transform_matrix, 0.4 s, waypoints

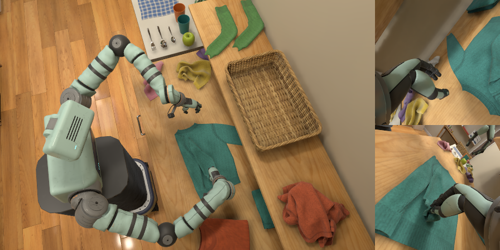R 588 -197 841, 0 0 -100, 4 100 0, 0, tips 12 33 104, 18 39 104, 3 40 105. L 577 107 963, 0 0 -100, -99 13 0, 35, tips 13 -15 104, 18 -63 105, 3 -63 105. Base. Camera 447 -425 2130, 7 37 -93, 96 -27 -4
right matrix: -0.999 0.040 -0.002 0.588 0.040 0.999 0.003 -0.197 0.002 0.003 -1.000 0.841; gripper: 0.000; thumb: 0.012 0.033 0.104; index: 0.018 0.039 0.104; middle: 0.003 0.040 0.105
left matrix: -0.127 -0.992 0.001 0.577 -0.992 0.127 0.000 0.107 0.000 -0.001 -1.000 0.963; gripper: 0.035; thumb: 0.013 -0.015 0.104; index: 0.018 -0.063 0.105; middle: 0.003 -0.063 0.105
base: 0.000 0.000 0.000

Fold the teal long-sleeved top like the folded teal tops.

right matrix: -1.000 0.026 -0.001 0.588 0.026 1.000 0.001 -0.199 0.001 0.001 -1.000 0.832; thumb: 0.019 0.073 0.078; index: 0.014 0.014 0.087; middle: 0.005 0.025 0.096
left matrix: -0.127 -0.992 0.000 0.577 -0.992 0.127 -0.001 0.107 0.001 0.000 -1.000 0.963
